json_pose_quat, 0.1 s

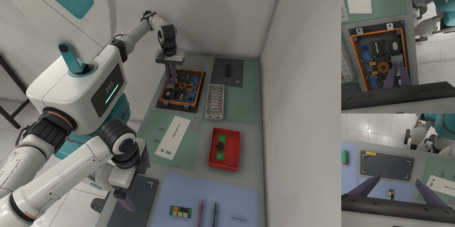R 343 -261 907, 0 0 -100, -3 100 0, 128. L 280 310 843, 0 0 -100, -100 -3 0, 13. Base. Camera 545 -468 1519, -23 62 -75, 96 28 -6
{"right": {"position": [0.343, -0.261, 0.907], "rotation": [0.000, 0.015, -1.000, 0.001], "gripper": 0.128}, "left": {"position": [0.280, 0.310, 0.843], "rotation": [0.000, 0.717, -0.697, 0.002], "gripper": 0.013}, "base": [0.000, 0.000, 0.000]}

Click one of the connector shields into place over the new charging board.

{"left": {"position": [0.280, 0.310, 0.839], "rotation": [0.000, 0.718, -0.696, 0.002], "gripper": 0.000}}
